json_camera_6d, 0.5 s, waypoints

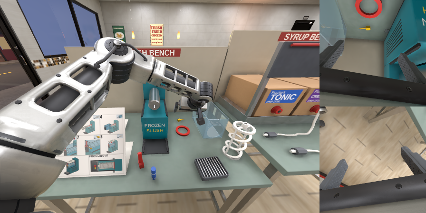R 469 209 72, 7 65 76, 47 -69 55, 110. L 141 25 564, -5 35 94, -99 -11 -1, 110. Base. Head 27 30. Camera 504, 0 -87 -49
{"right": {"position": [0.469, 0.209, 0.072], "rotation": [-0.882, -0.315, 0.349, 0.466, -0.689, 0.555], "gripper": 0.110}, "left": {"position": [0.141, 0.025, 0.564], "rotation": [-0.094, 0.931, -0.353, -0.994, -0.105, -0.012], "gripper": 0.110}, "base": [0.000, 0.000, 0.000], "head": [0.478, 0.517]}

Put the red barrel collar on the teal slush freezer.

{"right": {"position": [0.469, 0.209, 0.073], "rotation": [-0.882, -0.315, 0.349, 0.466, -0.689, 0.555], "gripper": 0.110}, "left": {"position": [0.155, 0.131, 0.699], "rotation": [0.042, 0.995, -0.095, -0.997, 0.036, -0.061], "gripper": 0.110}, "base": [0.000, 0.000, 0.000], "head": [0.478, 0.517]}
